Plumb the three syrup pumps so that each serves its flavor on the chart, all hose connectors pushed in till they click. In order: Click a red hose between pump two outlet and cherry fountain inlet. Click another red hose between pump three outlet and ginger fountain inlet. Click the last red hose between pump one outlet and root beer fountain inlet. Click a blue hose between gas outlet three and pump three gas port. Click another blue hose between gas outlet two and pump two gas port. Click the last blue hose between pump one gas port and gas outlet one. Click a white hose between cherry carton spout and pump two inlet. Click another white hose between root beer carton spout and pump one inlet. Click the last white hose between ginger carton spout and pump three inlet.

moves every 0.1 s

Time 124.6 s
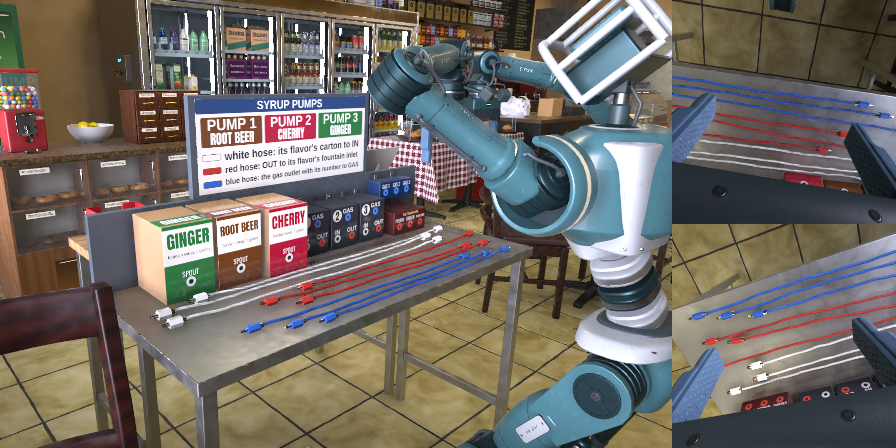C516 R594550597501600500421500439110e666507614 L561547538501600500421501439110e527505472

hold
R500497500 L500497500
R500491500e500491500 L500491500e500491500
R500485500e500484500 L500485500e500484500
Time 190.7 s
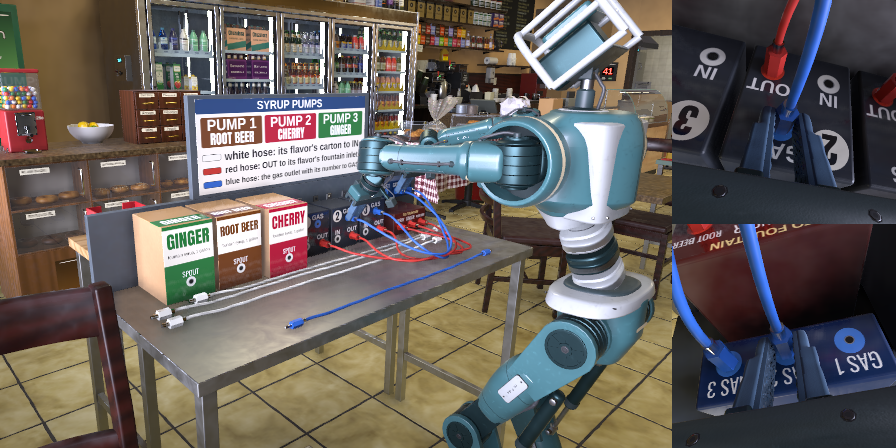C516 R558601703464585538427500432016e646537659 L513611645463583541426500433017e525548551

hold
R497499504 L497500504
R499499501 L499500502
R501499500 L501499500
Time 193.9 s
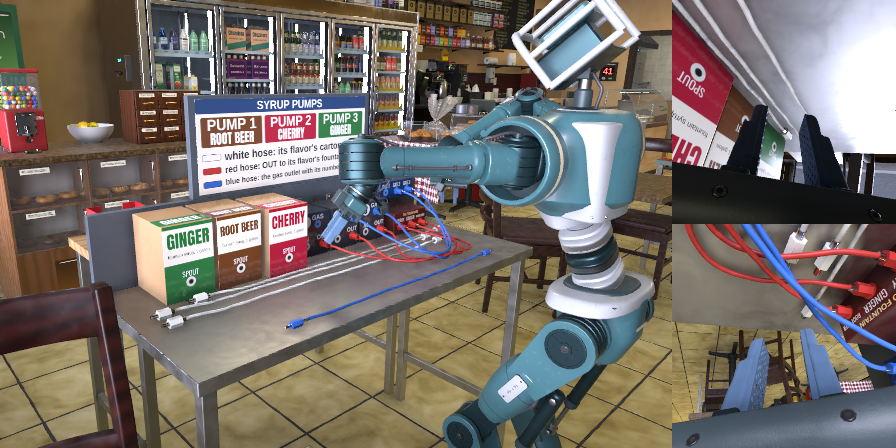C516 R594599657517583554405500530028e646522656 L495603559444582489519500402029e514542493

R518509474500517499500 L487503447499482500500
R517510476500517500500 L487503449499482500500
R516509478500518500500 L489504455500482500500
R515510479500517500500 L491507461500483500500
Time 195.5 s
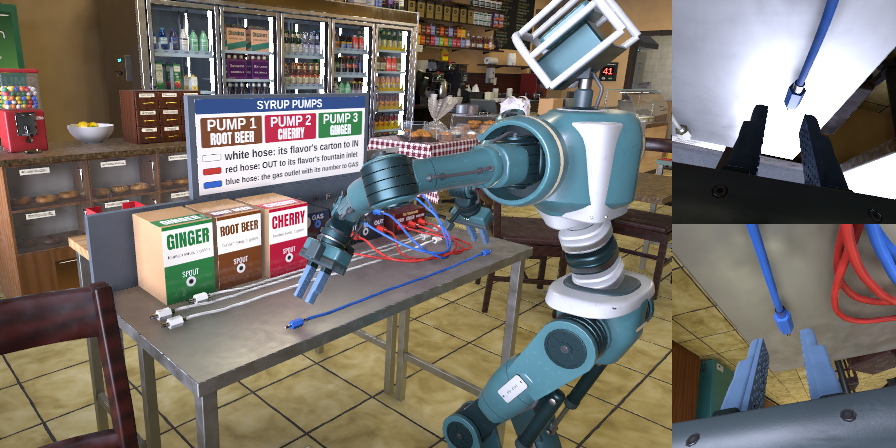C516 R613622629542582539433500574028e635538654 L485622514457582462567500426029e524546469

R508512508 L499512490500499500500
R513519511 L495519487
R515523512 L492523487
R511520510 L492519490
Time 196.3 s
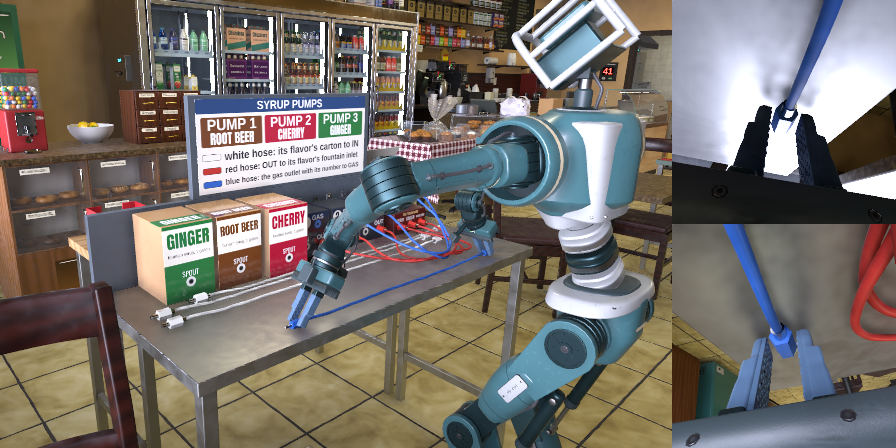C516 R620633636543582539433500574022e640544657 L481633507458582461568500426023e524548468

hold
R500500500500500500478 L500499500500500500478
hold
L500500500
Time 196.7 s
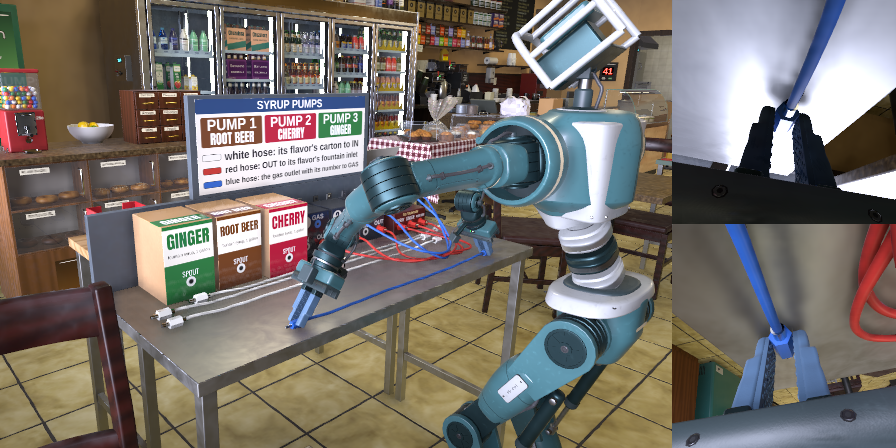C516 R620633635543582539433500574017e640544657 L481633506458582461568500426017e525548468

hold
R500499500 L500499500
R500492499 L500492501
R499482499 L501482502
R497467498500499500500 L502467502
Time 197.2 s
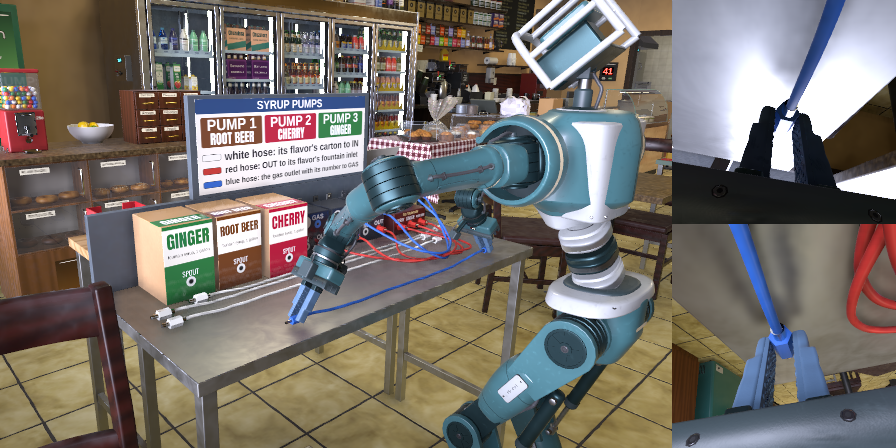C516 R619629635543582539433500574016e641541657 L482630507457582461567500426017e525547467

R495455498 L503455503500501500500
R493448498500498500500 L503448505500502500500
R492446499500497500500 L503446507499503500500
R491447500500496499500 L503447509499504500500
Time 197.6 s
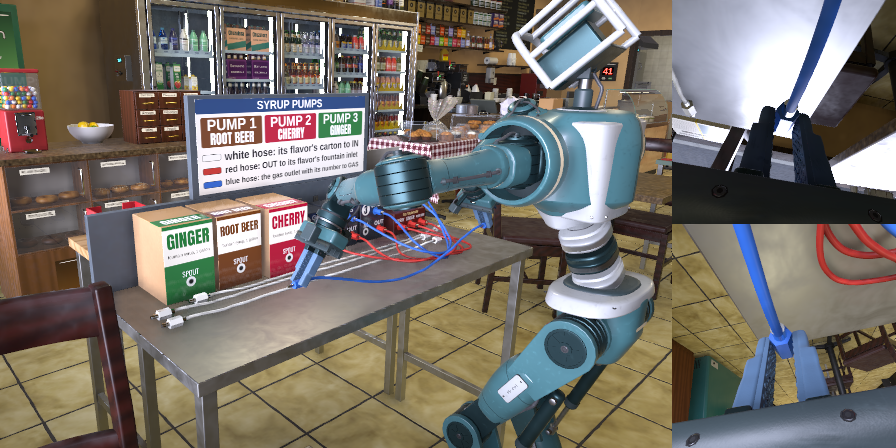C516 R616608634541582540431499572016e644528657 L483608510456582463565500424017e529545461

R489449502500495499500e506466493 L503449512499506500500
R484454507500490500500e504460488 L503454522499510500500
R480460513500486500500e505465488 L504461531500514500500
R479471518500483499500 L505471537500517500500
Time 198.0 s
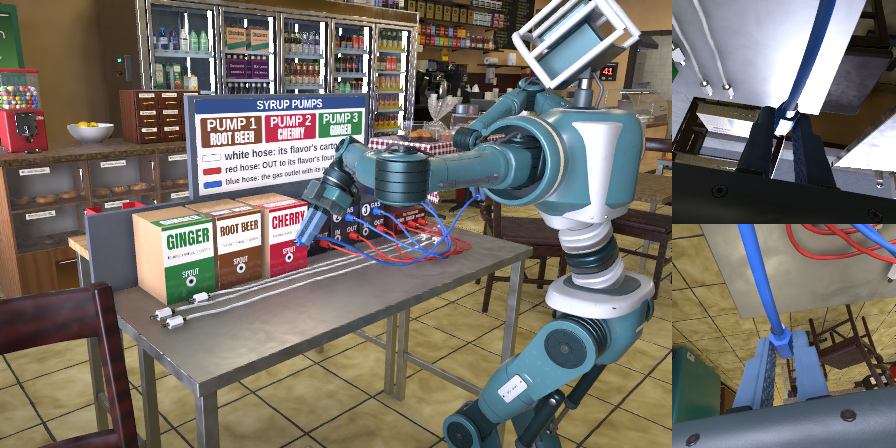C516 R610588637535582545421500561016e647513653 L484588519452582469554500416017e528543463

R479481520501482500500 L506481539500518500500
R479489522501481500500 L506488540500519501500
R479493522500481500500 L506493540500519500500e490493518
R480496522500481500500 L505496540500518500500e490492518
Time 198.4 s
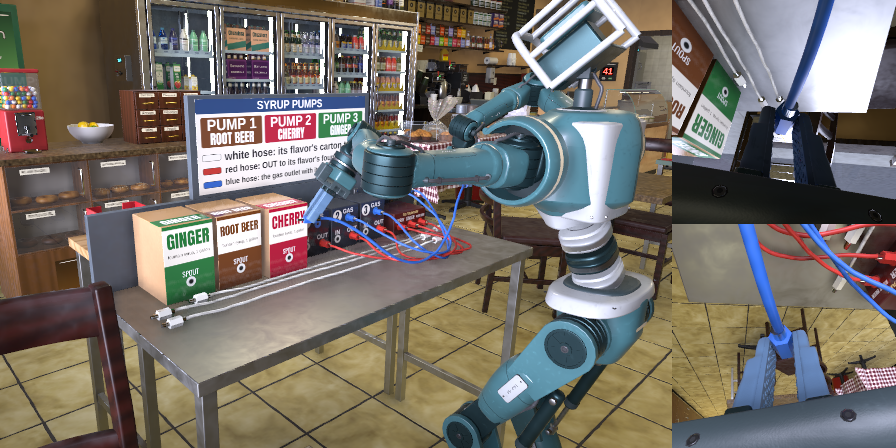C516 R601582646522582553407501537016e650511653 L487582536445582484528500404017e523541471

R479497522500481501500 L505498540500518500500
R478498521500481501500 L506499541500519500500
R478498521500481500500 L507498542500519500500
R477499522500481500500 L507498542500519500500
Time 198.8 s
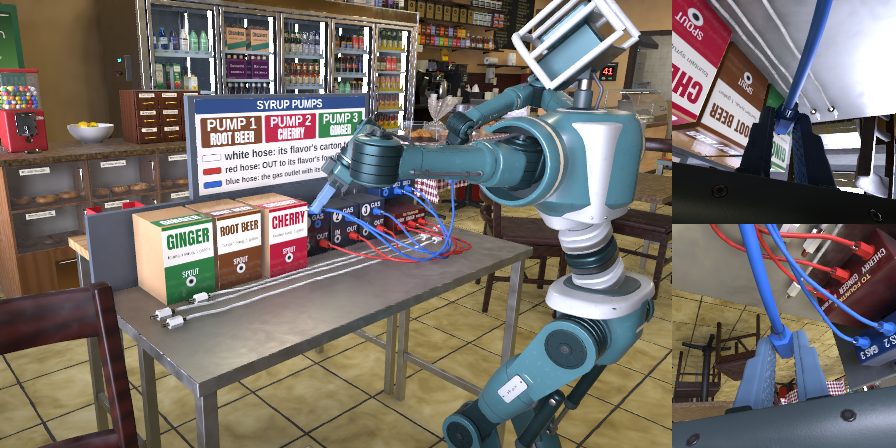C516 R591581656506582557400500510016e653512655 L489581554443582499501499400017e519539480

R476499522500482501500 L506499543501519500500
R475499522500482500500 L506499544501519500500
R475499522501481500500 L506499544500519500500
R473499522501481501500 L507499546500519499500
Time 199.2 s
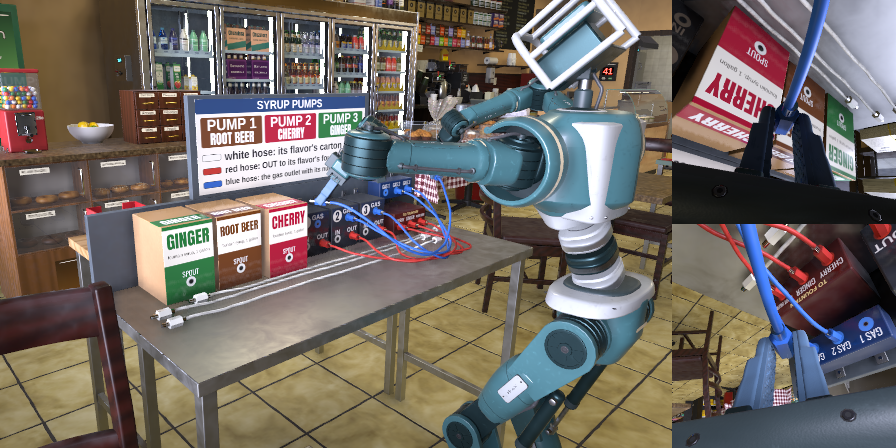C516 R582581664492582557401501485016e655514656 L491581571444582514476500403017e515537490

R472500522500481501500 L507499547500518499500
R471502522500481500500 L507502547501518500500e496494530
R471504522500481500500 L507507548501519500500e497496530
R471510521500482500500 L507515548501518500500e497505530
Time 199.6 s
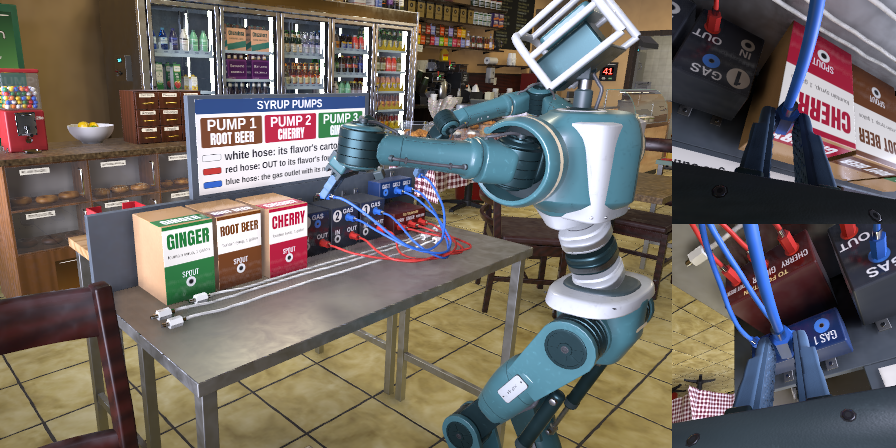C516 R568581675474582551411500455016e655519658 L494582594452582530447500415017e513536503

R472517520500484500500 L506525546500516500500e498510532
R474525518500486500500 L505535542500514500500
R479529515500489501500 L505541535501511500500
R484531511500492501500 L504545528501508500500
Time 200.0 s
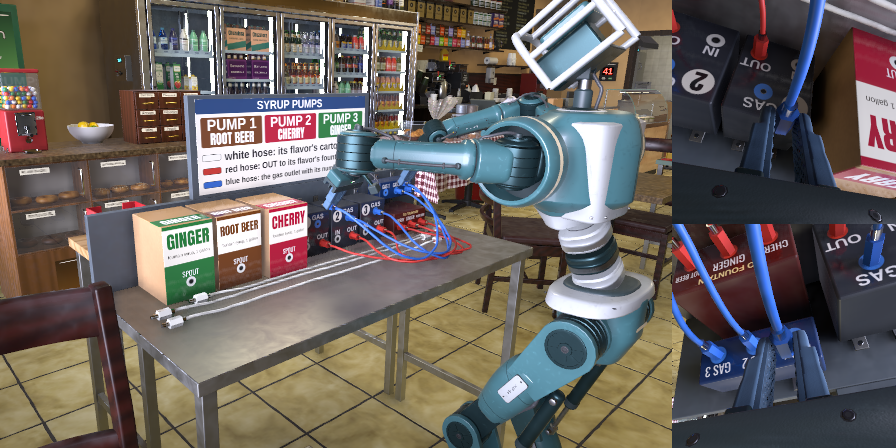C516 R557591684464582545422500437016e650527659 L497596612459582539430500428017e513541517

R487531508500494500500 L503545522500506500500
R491525505 L501536514500503500500
R495516503500499500500 L501524507
R499507501 L500511502
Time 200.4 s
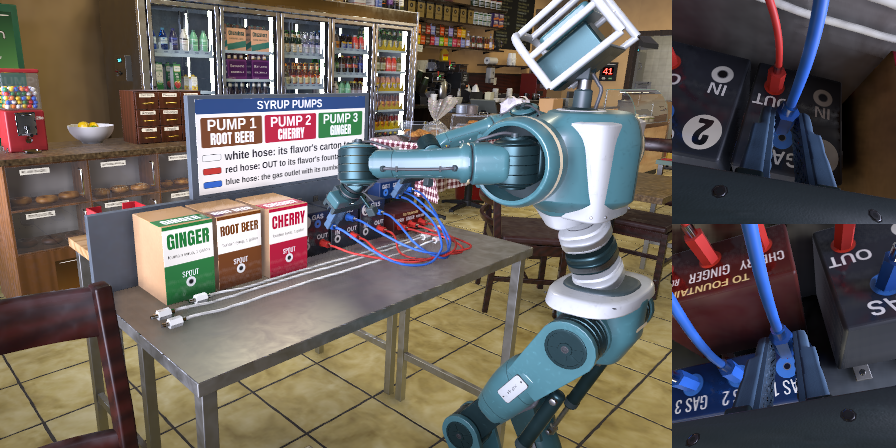C516 R553602686462582543426500433016e646533659 L497611619462582542426500432017e514548524

L500504500500500500500
hold
hold
R499498504499499500500 L496498501
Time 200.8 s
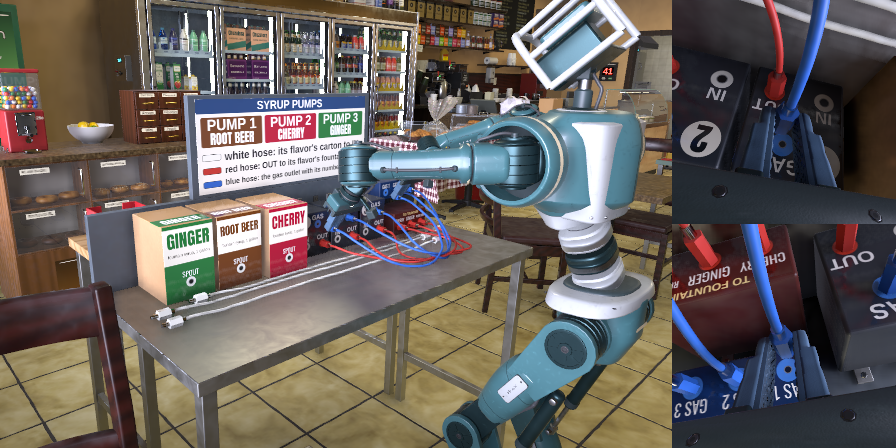C516 R553602686462582543426500433016e646534659 L497613619462582542426500432017e514549524

R498496509500498500500 L492497502
R496497510500498500500 L491498503
R496498508 L492499504
R495498507 L493499505
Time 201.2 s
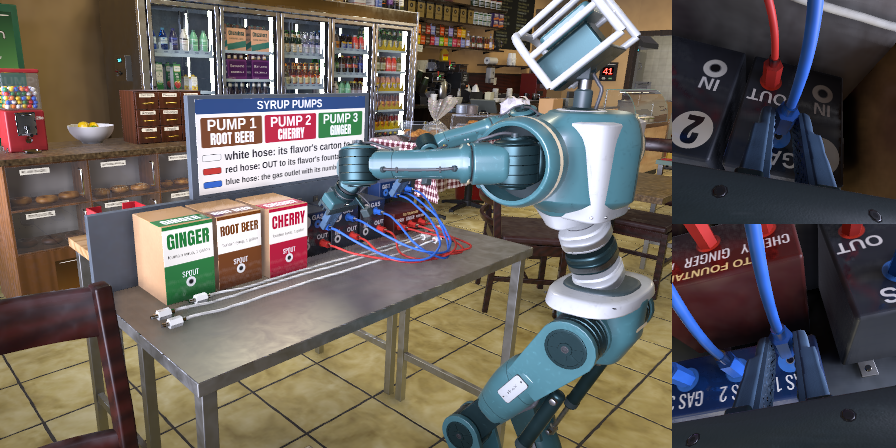C516 R552601690461582542428500431016e645535659 L494612620462582542426500432017e514549525

R495499506 L494499505
R494500506 L495500506
R494500506 L494500506
R496500504 L496500505
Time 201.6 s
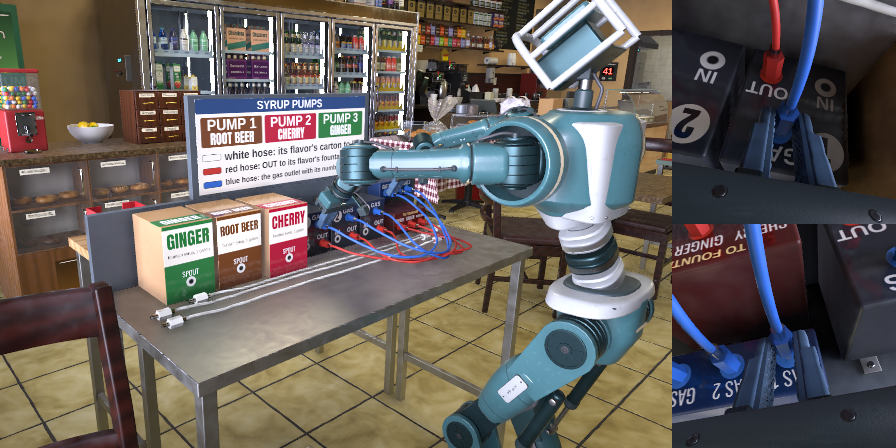C516 R549601693461582541427500431016e643536658 L492612623462583541426500432017e515549527

hold
hold
R495500506 L495500506
R492500510 L492500509
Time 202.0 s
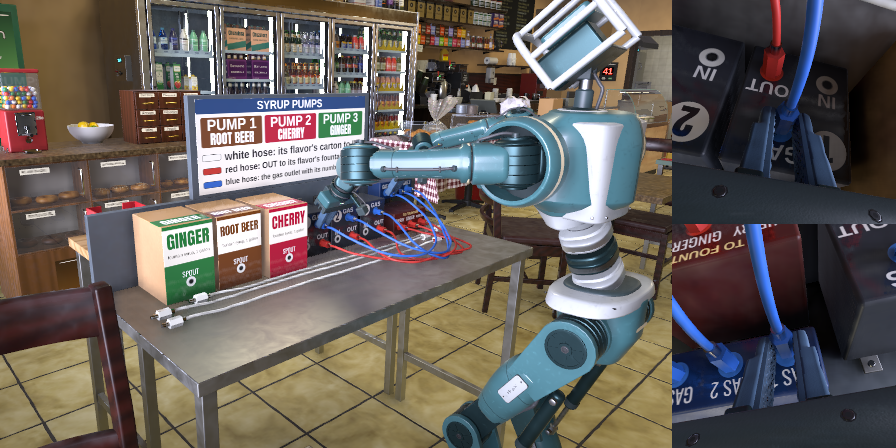C516 R549601693461582541428500431016e642536657 L491612623462583541426500432017e515549528

R491500510 L492500509
R492500510 L492500510
R492500509 L492500510
L495500507
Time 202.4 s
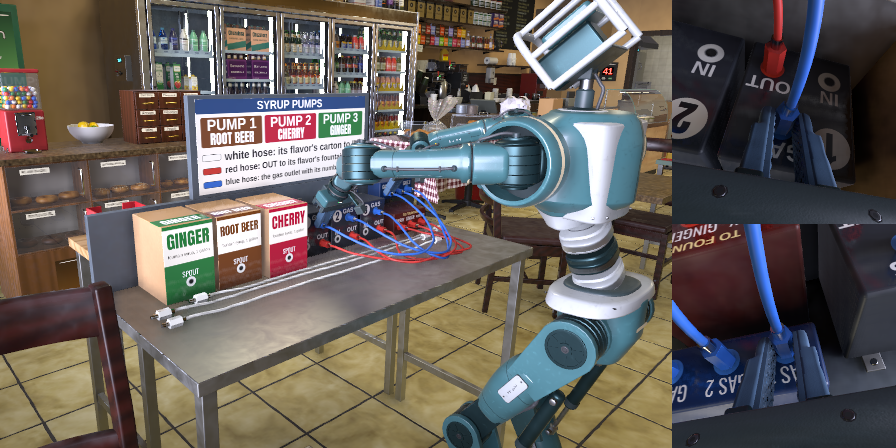C516 R547601695462583541427500431016e639538656 L490612625462583540427499432017e515549530

R497499504 L497500504
R499499501 L499500502
R501499500 L501499500
R502499498 L502499499
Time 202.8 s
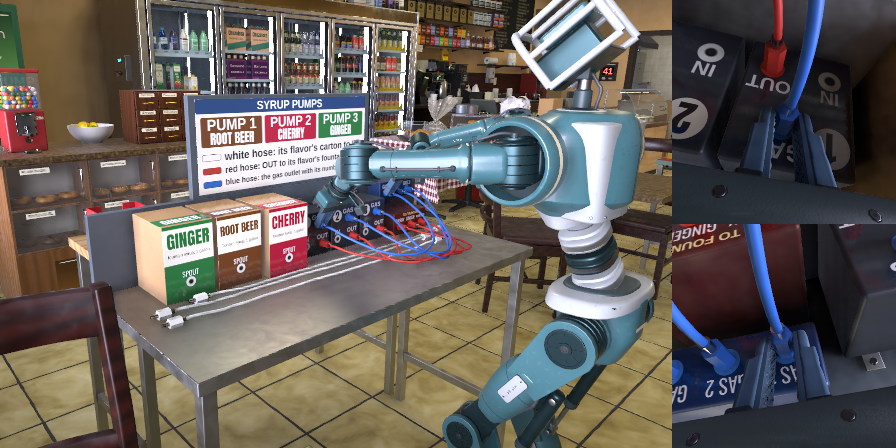C516 R547601695461582541428500431016e641537657 L490612625462583541427500432017e515549529

L502499499
hold
hold
R502499498500500500517 L502499499501500500517
hold
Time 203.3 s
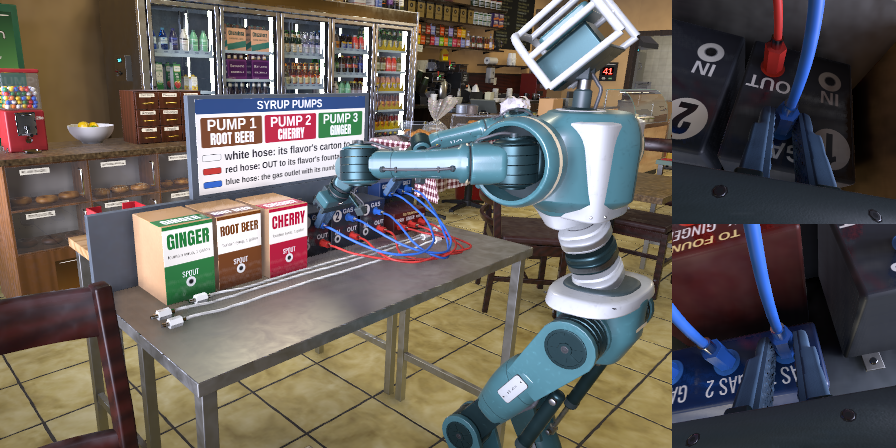C516 R548601695461582542428500431021e641537657 L490612625461582542426500432021e515549529

L501500498500500500500
hold
R501497500 L501497498
R503490497500502500500 L503489495500498500500
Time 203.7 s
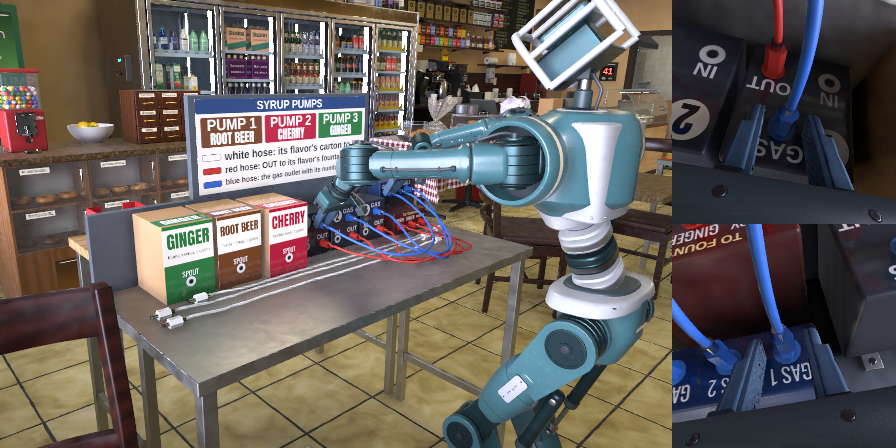C516 R548600694461582542428500431033e642536657 L491611624461582542426500432034e515549528

R507481492500505500500 L505480490500494500500
R510474487500508500500 L507476484500490500500
R511473484500511500500 L506479481500487500500
R510480482500515500500 L502488481500484500500
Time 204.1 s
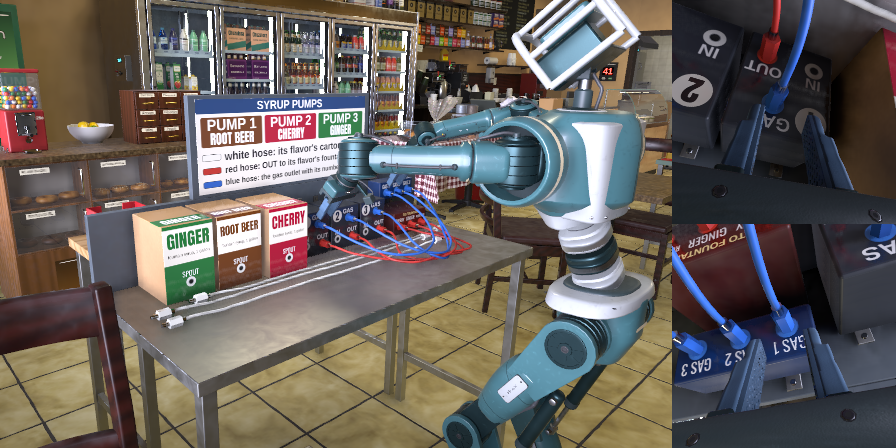C516 R552590689465582546420500440033e644529657 L493602618456582537436500423034e514545524

R510487479500517500500 L499495479499481500500
R510491473500518500500 L498498476499481500500
R510494473500518500500 L498499476500481500500
R508496479500518500500 L498500480500481500500e501496500
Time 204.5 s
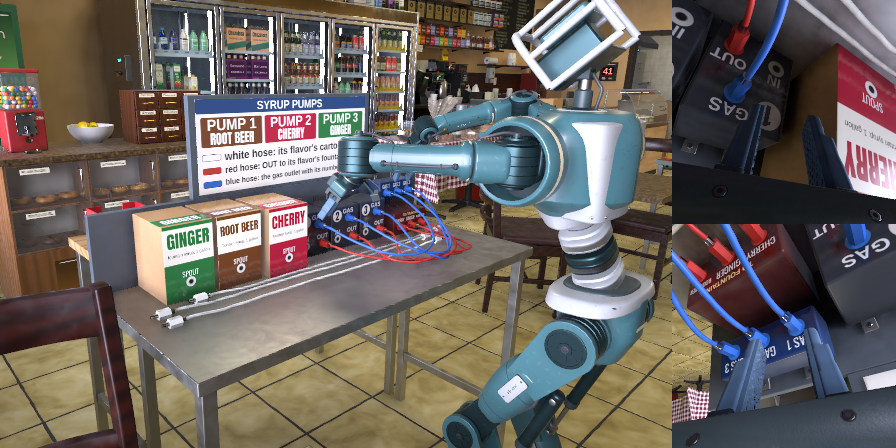C516 R557586679478581554407500463033e642523655 L493600608447582523460500408034e513544522

R507499484499518500500 L498501484500481499500
R507500485499518499500 L499500486499481499500
R507499483500518499500 L499500485499481500500
R507499482500518500500e485495489 L498500484500482500500
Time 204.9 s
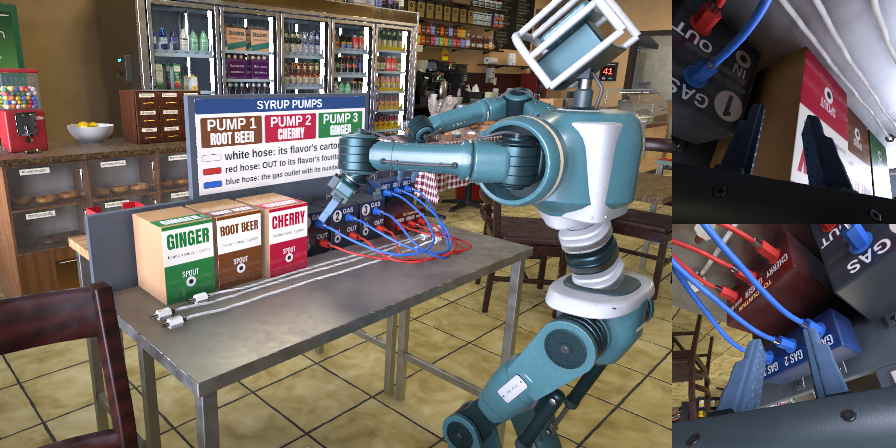C516 R559585673492582557401500486033e635522651 L492600602444582509485500401034e514543525

R507500481500518500500 L498500482500482500500
R508500480500518500500 L498500482500481500500
R508500480499518500500 L499501483500481500500
R508500481499518500500 L500501483499481500500
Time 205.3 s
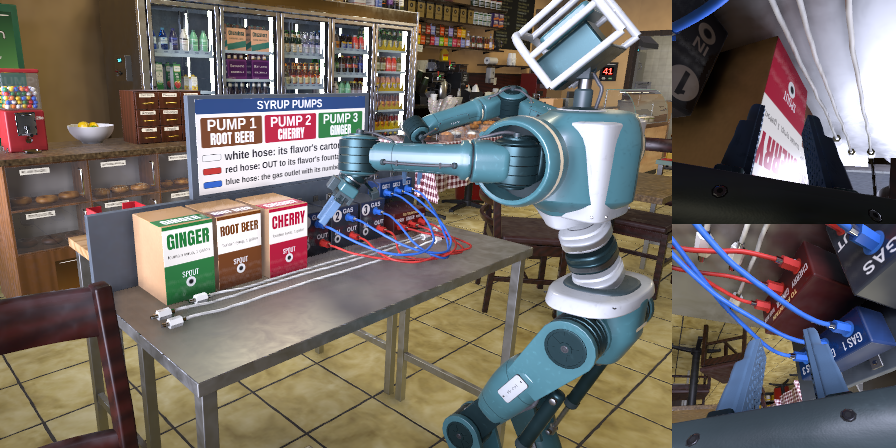C516 R563585664507582557401500513033e629521646 L491600594443582493513500401034e514543525

R507501481500518499500 L500501483499481500500
R507501481500518499500 L499502484500481500500
R507501483500518500500 L499503486500481500500
R506501484500518500500 L500503487500482500500
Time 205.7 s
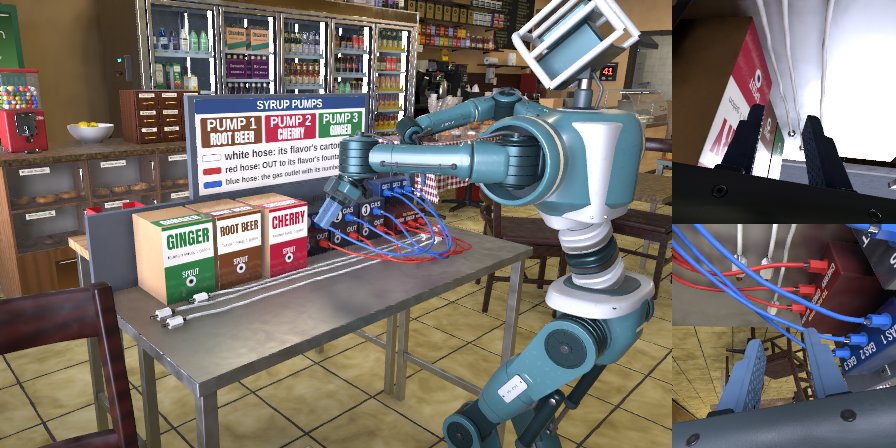C516 R566585655525582552410500543033e624522642 L491601587448582475544500410034e514545527

R508502479500517500500 L500508483500482500500
R510504469500515500500e492496490 L499519475500482499500
R511506467500513500500e492492489 L498524474500485500500
R508504477500509500500 L498520482500489500500
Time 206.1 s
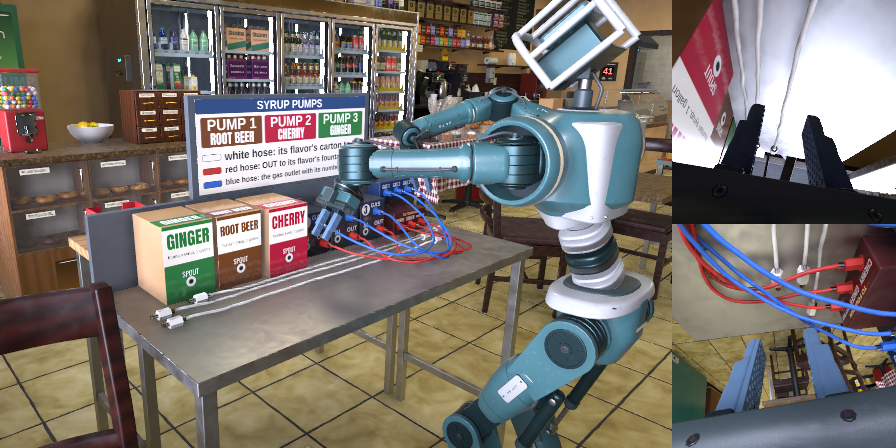C516 R570587643536582545422499562033e620521638 L491608577456582463565500424034e514548524

R504503489499505500500 L499513492500494500500
R502502496499503500500 L500506498
hold
L500500500
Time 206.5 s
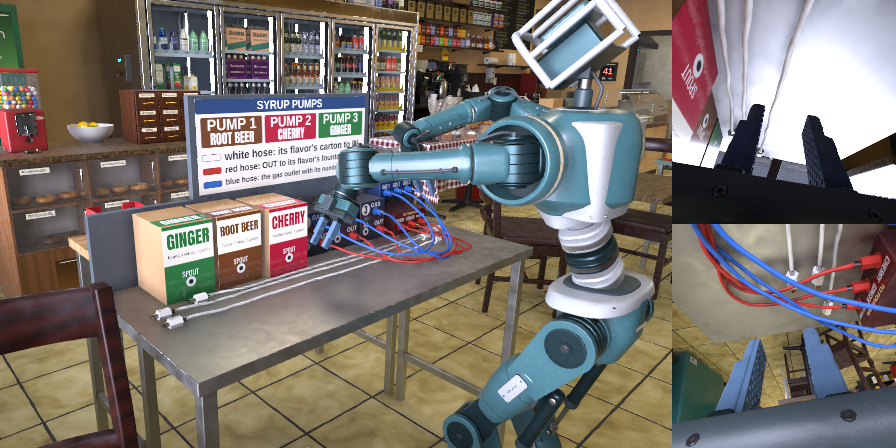C516 R571588640538582543425500567033e620521638 L491611575458582460569500428034e514550524

hold
L500500500 B500501500
B500504500
B499507500
R499500500 B499511500
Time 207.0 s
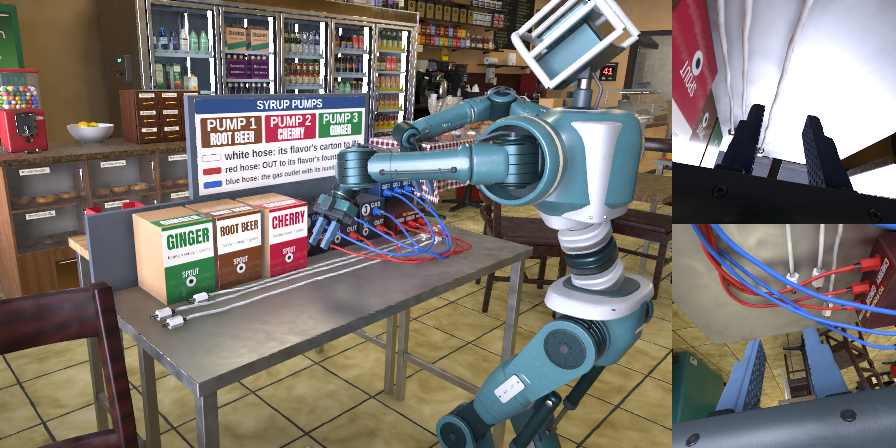C516 R571588640538582543425500567033e619521637 L490611574458582460569500428034e513550523

B500514500
B500518500
B499521501
B499524501
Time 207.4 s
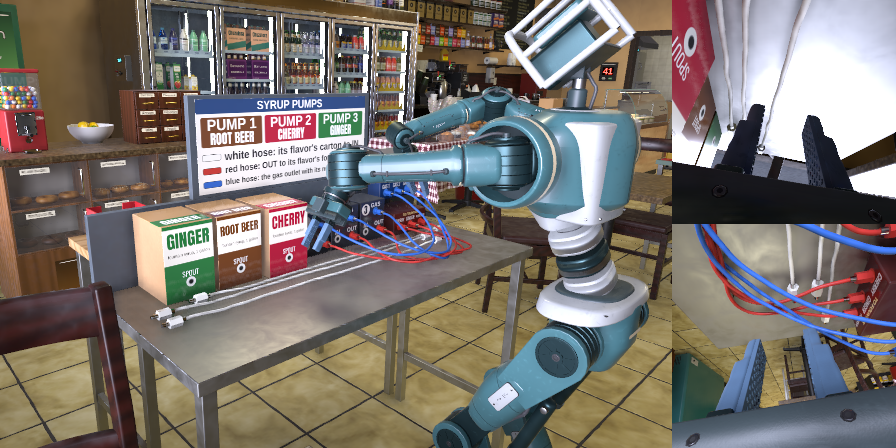C516 R565588634538582543425500566033e613522631 L484611569458582460569500428034e508550517

B499526500
B500529500
B499532500
B499534501
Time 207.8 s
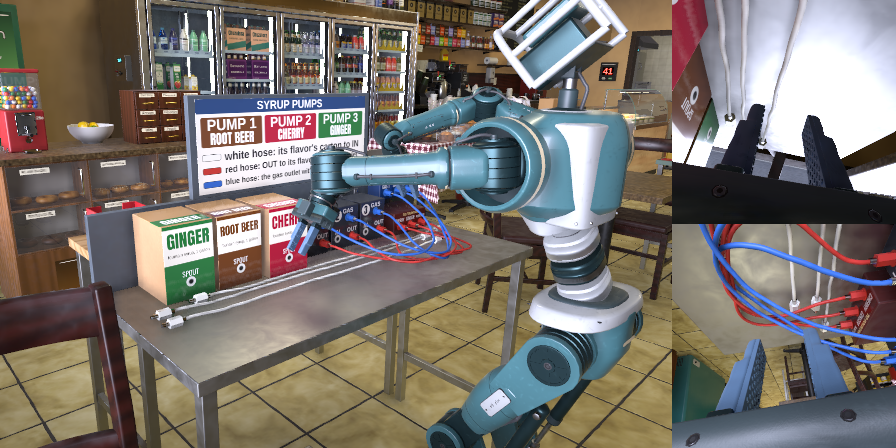C516 R556588625538582543425500566033e604522623 L475611560458582460569500428034e499550509

B499535501
B499536501
B499538500
B499539500
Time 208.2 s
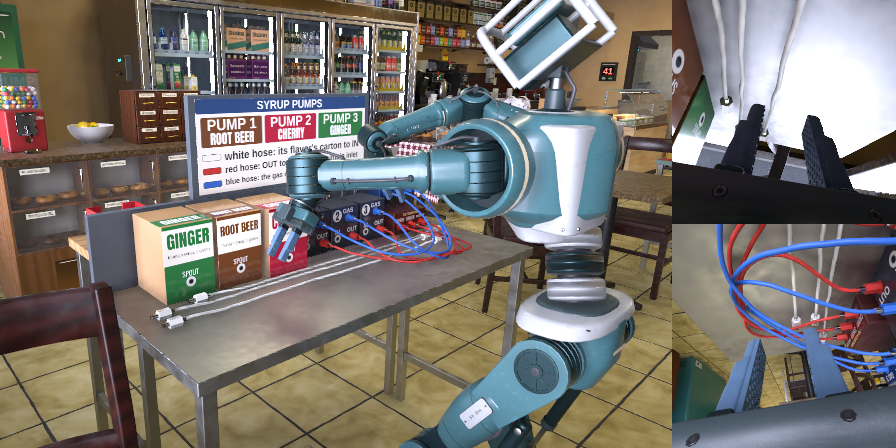C516 R544588614538582543425500566033e593522612 L464611548458582460569500428034e487550497

B499539501
B499538501
B499538501
B499538500
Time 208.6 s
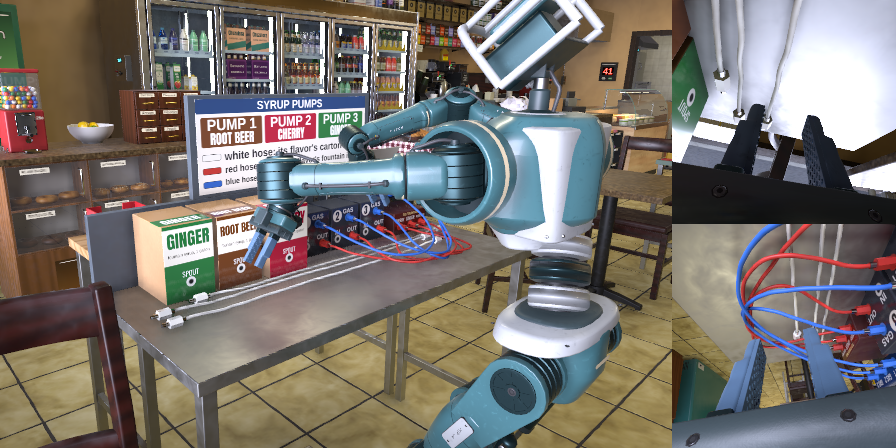C516 R532588602538582543425500566033e580522600 L452611536458582460569500428034e475550485

B499537500
B499535501
B499534501
B499532500
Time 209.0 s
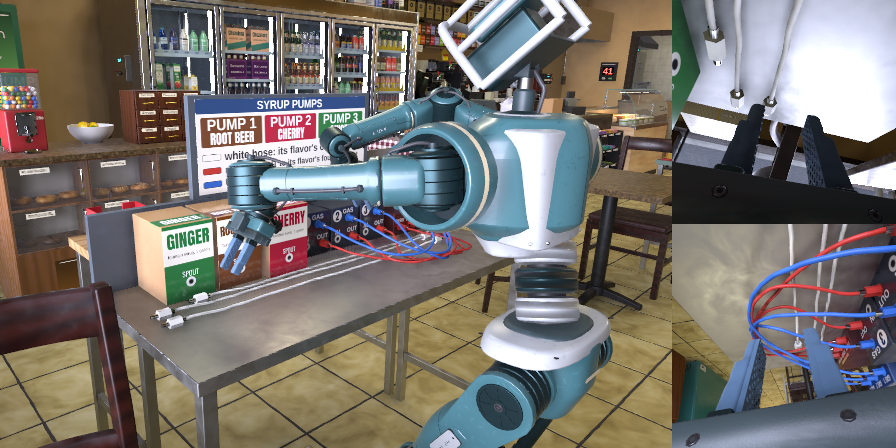C516 R520588591538582543425500566033e569522589 L441611525459582460570500428034e464550474

B499529500
B499527501
B500524501
B500521500
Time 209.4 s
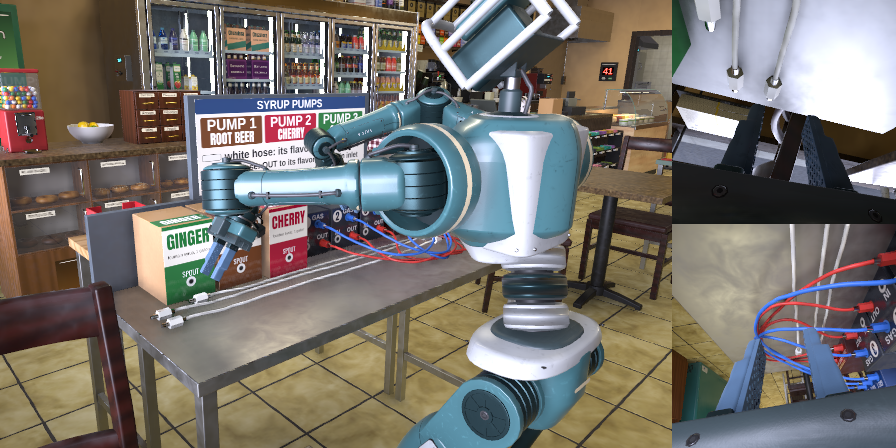C516 R512587583538582543425500566033e560522580 L432611516459582460570500428034e456550465

B500518500
B499514500
B499511500
B500507500
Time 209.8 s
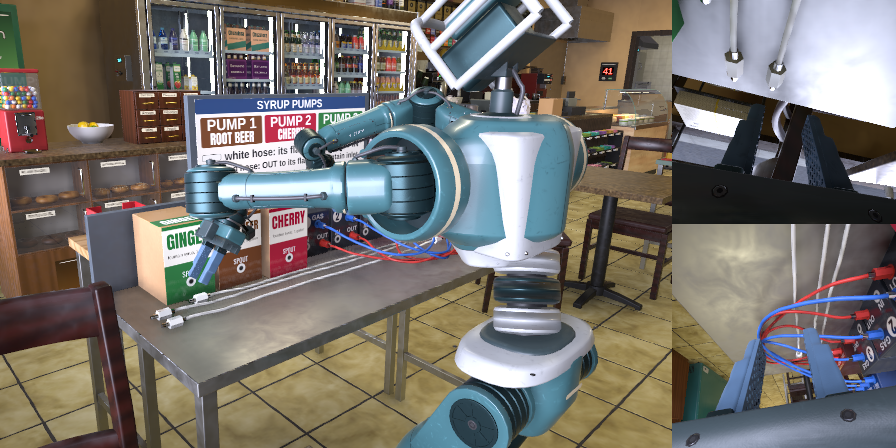C516 R507588578538582543425500566033e556522576 L428611512459582460570500428034e451550461

B500504500
hold
hold
hold
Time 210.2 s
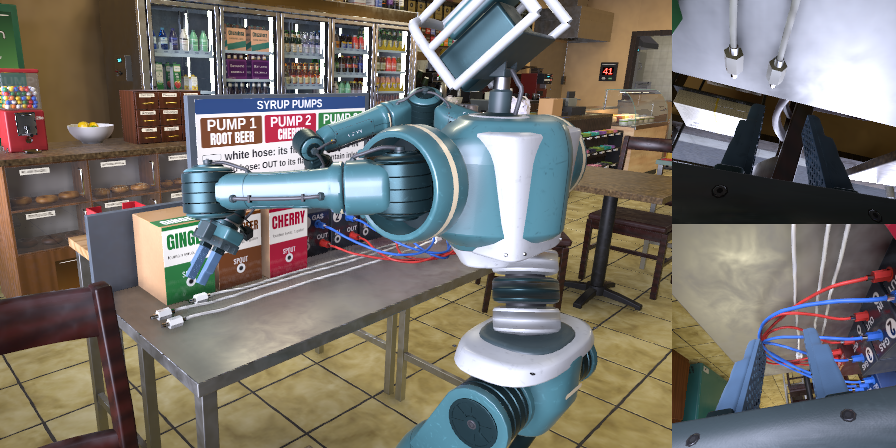C516 R507588577538582543425500566033e555522575 L427611511459582460570500428034e450550460

hold
L499501500500500500494
L497507499
L493516497500501500500
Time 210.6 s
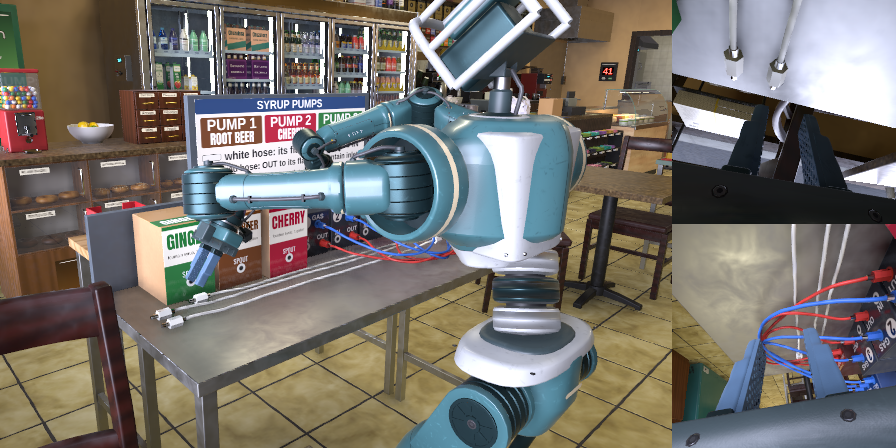C516 R507588577538582543425500566033e555522575 L426613511458582460570500428028e450551460

L486529495
L481539493500501500500
L481538491
L485531490500501500500
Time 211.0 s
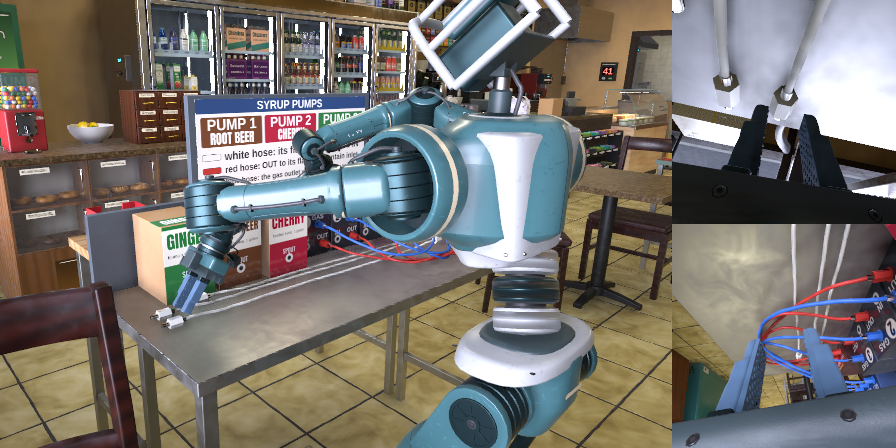C516 R506588577538582543425500566033e555522575 L418628507458582460569500427028e451556460

L489522492
L493514495
L497506497
L499502499
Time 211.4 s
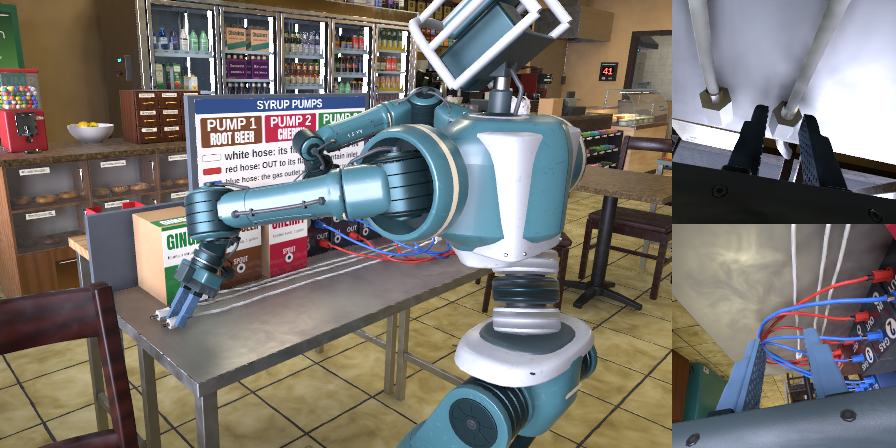C516 R506588577538582543425500566033e555522575 L416634505458582460568500427028e451559459

hold
hold
R500500500500500500526 L500500500500500500473
hold
hold
